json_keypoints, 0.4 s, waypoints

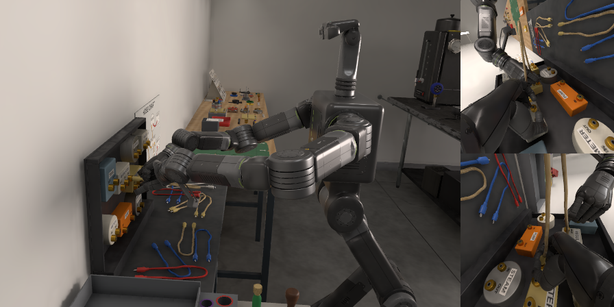R 636 82 985, 72 0 -69, 0 100 0, 0, tips 18 40 105, 20 49 107, 6 46 62, -10 43 55, -22 42 50. L 608 223 1042, 86 -9 -50, 17 98 10, 13, tips 18 -27 106, 17 -67 108, 6 -44 74, -10 -40 66, -21 -39 59. Base. Camera 326 1340 1513, 2 -96 -29, -100 -3 4
{"right": {"points": [549.9, 82.6, 1068.3, 636.2, 72.4, 985.1, 636.2, 92.4, 985.0], "thumb": [18.1, 39.8, 104.9], "index": [20.1, 49.1, 107.0], "middle": [6.2, 45.7, 61.6], "ring": [-10.2, 42.8, 55.4], "little": [-21.8, 42.0, 50.3]}, "left": {"points": [504.8, 233.9, 1102.7, 610.6, 239.1, 1043.8, 605.1, 206.7, 1040.4], "thumb": [17.6, -27.1, 106.1], "index": [17.5, -67.0, 107.7], "middle": [6.3, -43.6, 74.2], "ring": [-9.8, -40.4, 65.7], "little": [-21.1, -38.8, 59.5]}, "base": [0.0, 0.0, 0.000]}

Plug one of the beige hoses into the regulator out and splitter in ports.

{"right": {"points": [554.1, 79.7, 1074.1, 640.4, 69.1, 990.7, 640.5, 89.1, 990.7], "thumb": [20.1, 53.8, 96.9], "index": [22.9, 36.4, 97.7], "middle": [6.2, 44.6, 62.5], "ring": [-10.6, 42.1, 55.9], "little": [-22.1, 41.9, 50.1]}, "left": {"points": [505.0, 234.5, 1102.5, 610.8, 239.9, 1043.6, 605.2, 207.0, 1040.1], "index": [17.5, -66.8, 107.7], "middle": [6.3, -43.8, 74.0], "ring": [-9.8, -40.3, 65.7], "little": [-20.9, -38.8, 58.6]}, "base": [0.4, 0.0, 0.000]}
